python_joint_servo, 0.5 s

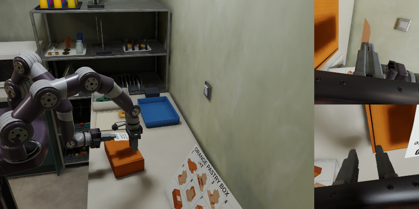R joints -11 50 20 72 1 38 10, 530 -102 998, 0 1 -100, 0 100 1, 34. L joints -45 35 83 62 45 -80 -90, 455 13 1002, 98 0 -17, 17 0 98, 0. Torso joints 866. Base. Camera 220 -1077 1803, 36 80 -48, 92 -40 2
right.servo_j([-0.184, 0.874, 0.347, 1.253, 0.009, 0.667, 0.177])
right.gripper.move(0.034)
left.servo_j([-0.786, 0.614, 1.456, 1.080, 0.786, -1.404, -1.566])
left.gripper.move(0.000)
torso.move(0.866)
base.move(0.000, 0.000, 0.000)

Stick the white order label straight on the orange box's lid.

right.servo_j([-0.370, 1.142, 0.261, 0.995, 0.007, 0.743, 0.364])
left.servo_j([-0.756, 1.064, 1.351, 0.786, 0.733, -1.435, -1.529])
